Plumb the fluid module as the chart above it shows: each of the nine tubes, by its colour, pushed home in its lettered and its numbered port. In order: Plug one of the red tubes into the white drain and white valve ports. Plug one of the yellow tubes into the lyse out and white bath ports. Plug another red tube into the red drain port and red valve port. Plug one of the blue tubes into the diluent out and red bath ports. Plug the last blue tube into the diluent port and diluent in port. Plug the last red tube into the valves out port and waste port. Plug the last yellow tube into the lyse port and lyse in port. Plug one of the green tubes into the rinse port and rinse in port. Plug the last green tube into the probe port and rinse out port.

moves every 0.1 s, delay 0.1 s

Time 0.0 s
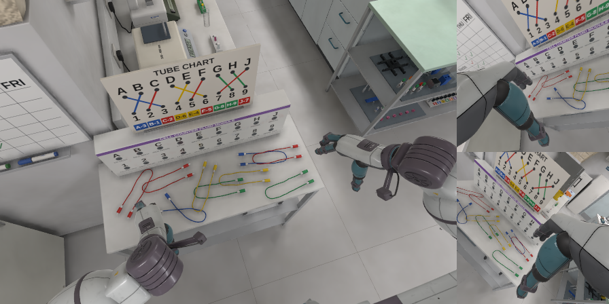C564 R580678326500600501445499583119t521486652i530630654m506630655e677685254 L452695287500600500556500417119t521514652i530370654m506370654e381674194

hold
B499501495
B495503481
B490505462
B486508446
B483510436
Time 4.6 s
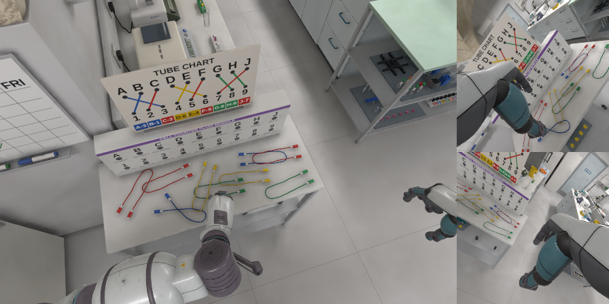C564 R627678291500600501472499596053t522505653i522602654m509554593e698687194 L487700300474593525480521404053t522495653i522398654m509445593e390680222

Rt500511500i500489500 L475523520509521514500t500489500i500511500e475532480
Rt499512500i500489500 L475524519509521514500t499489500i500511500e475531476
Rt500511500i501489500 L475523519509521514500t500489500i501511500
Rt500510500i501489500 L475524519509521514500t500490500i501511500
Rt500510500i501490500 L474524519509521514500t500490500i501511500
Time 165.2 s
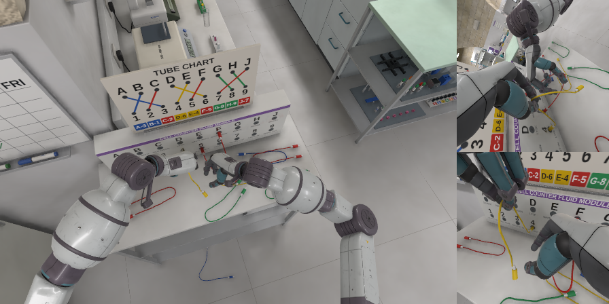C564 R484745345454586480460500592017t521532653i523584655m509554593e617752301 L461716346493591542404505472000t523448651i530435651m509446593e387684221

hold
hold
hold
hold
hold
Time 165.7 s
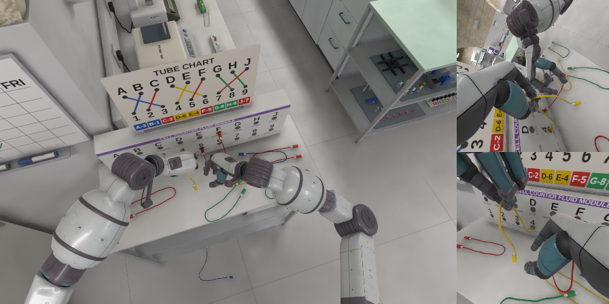C564 R484745345454586480460500592017t521532653i523584655m509554593e617752301 L461716346493591542404505472000t523448651i530435651m509446593e387684221

hold
hold
hold
hold
hold
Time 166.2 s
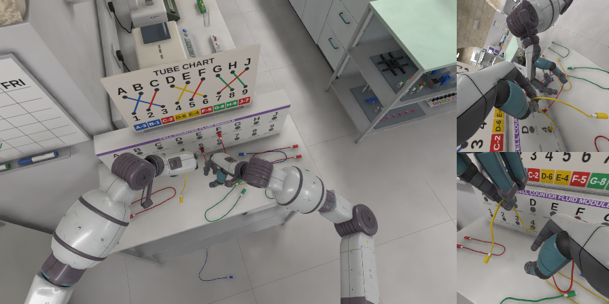C564 R484745345454586480460500592017t521532653i523584655m509554593e617752301 L461716346493591542404505472000t523448651i530435651m509446593e387684221

hold
hold
hold
hold
hold
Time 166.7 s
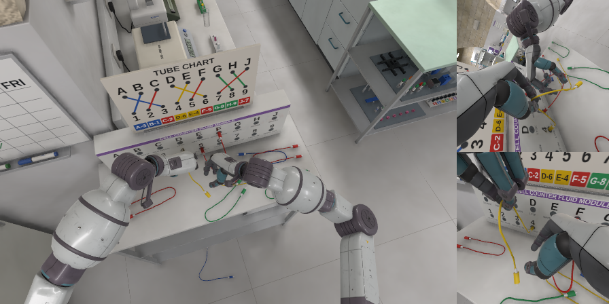C564 R484745345454586480460500592017t521532653i523584655m509554593e617752301 L461716346493591542404505472000t523448651i530435651m509446593e387684221

hold
hold
hold
hold
hold
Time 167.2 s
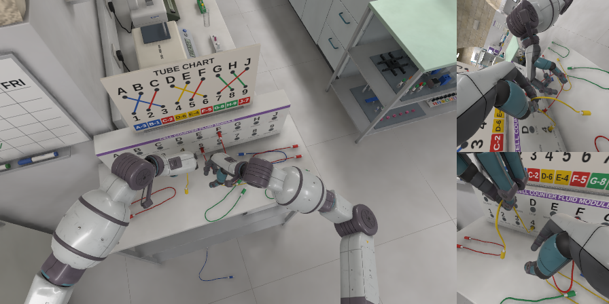C564 R484745345454586480460500592017t521532653i523584655m509554593e617752301 L461716346493591542404505472000t523448651i530435651m509446593e387684221

hold
hold
hold
hold
hold
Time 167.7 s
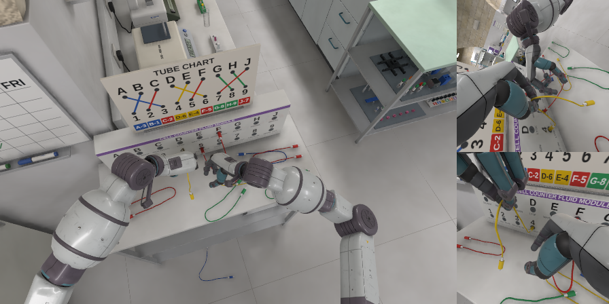C564 R484745345454586480460500592017t521532653i523584655m509554593e617752301 L461716346493591542404505472000t523448651i530435651m509446593e387684221

hold
hold
hold
hold
hold
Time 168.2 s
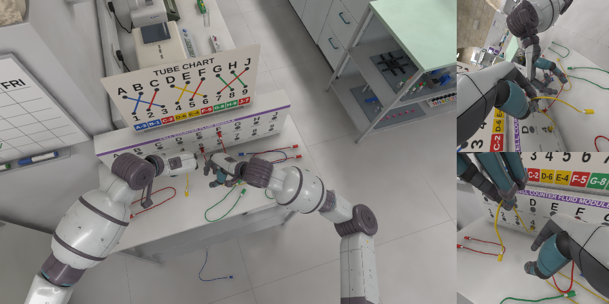C564 R484745345454586480460500592017t521532653i523584655m509554593e617752301 L461716346493591542404505472000t523448651i530435651m509446593e387684221

hold
hold
hold
hold
hold
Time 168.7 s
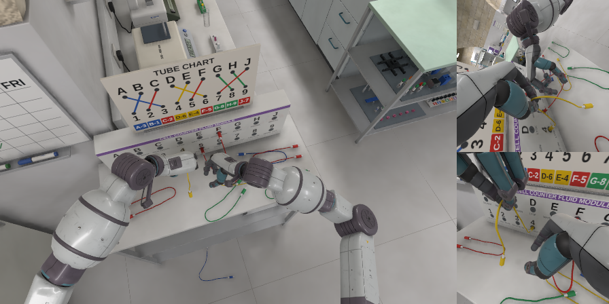C564 R484745345454586480460500592017t521532653i523584655m509554593e617752301 L461716346493591542404505472000t523448651i530435651m509446593e387684221

hold
hold
hold
hold
hold
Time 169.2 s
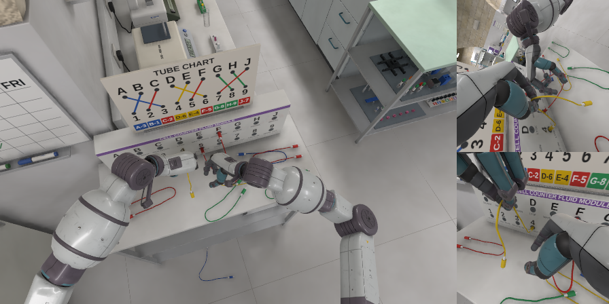C564 R484745345454586480460500592017t521532653i523584655m509554593e617752301 L461716346493591542404505472000t523448651i530435651m509446593e387684221

hold
hold
hold
hold
hold
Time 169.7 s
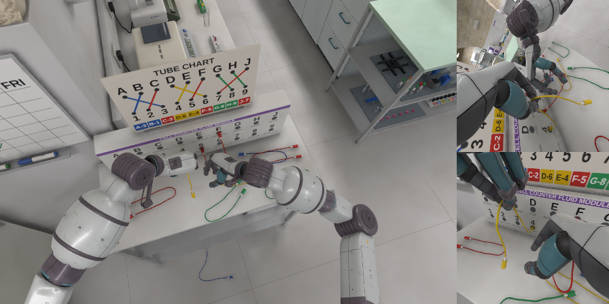C564 R484745345454586480460500592017t521532653i523584655m509554593e617752301 L461716346493591542404505472000t523448651i530435651m509446593e387684221

hold
hold
hold
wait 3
R498506499492500496500
R495513499483500493500
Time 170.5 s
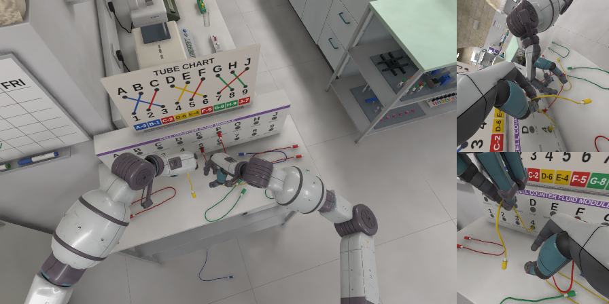C564 R484746345454586479460501592017t521532653i523584655m509554593e616752301 L461716346493591542404505472000t523448651i530435651m509446593e387684221

R492519500477499491500
R491522500474499489500e468491509
R489522498473499489500
R486519496476499489500
R478513491484499493500
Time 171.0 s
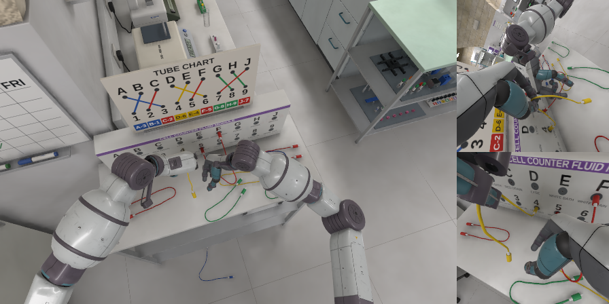C564 R480755342468576443463545581017t521532653i523584655m509554593e599749305 L461716346493591542404505472000t523448651i530435651m509446593e387684221

R473504487
R481499489499500499500
R493498495
hold
hold
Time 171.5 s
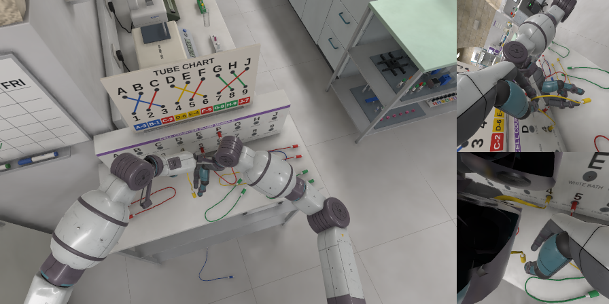C564 R472757338472571435464555576017t521532653i523584655m509554593e592749306 L461716345493591542404506472000t523448651i530435651m509446592e387684221

hold
hold
hold
hold
hold
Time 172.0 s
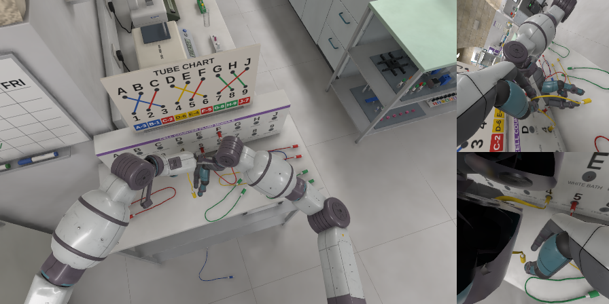C564 R472757338471571435464554576017t521532653i523584655m509554593e592749306 L461716346493591542404506472000t523448651i530435651m509446592e387684221

R492500492499500500500t500505500i500496500
R485500486498500500500t500507500i501495500
R486500487i501495500
Rt500505500i501495500
Rt500505500i500495500
Rt500505500i500495500
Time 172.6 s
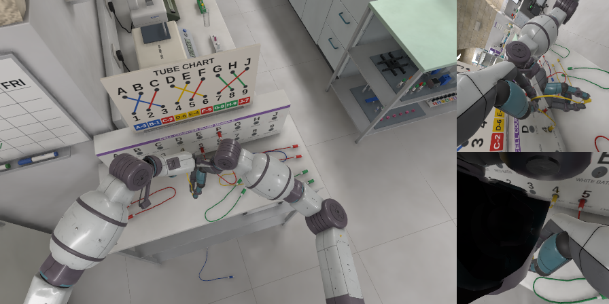C564 R468756335468567433462555574006t522539653i524578655m509554593e590752305 L460716346494590542404507472000t523448651i530435651m509446592e386685221

Rt499505500i500495500
Rt500505500i501495500
Rt500503499i500497499m500500499
Rt501506498i501494498m500500497
Rt502510496i502490496m500499496
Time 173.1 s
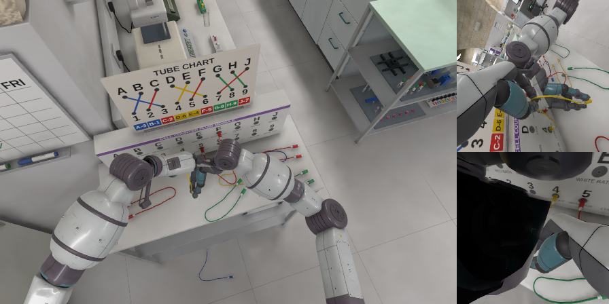C564 R468756335468567433462555574000t521543654i524574655m509554593e590752305 L461716346494590542404507473000t523448651i530435651m509446592e386685221

Rm500500496
R499501498t501511497i501489497m500500496 L502500500t498513502i496497502
R501501499m500500496 Lt498518502i491484505m500500501
R505500500m500500496 Lt499517502i491481505
R508499501m500500496 Lt500506501i493483503
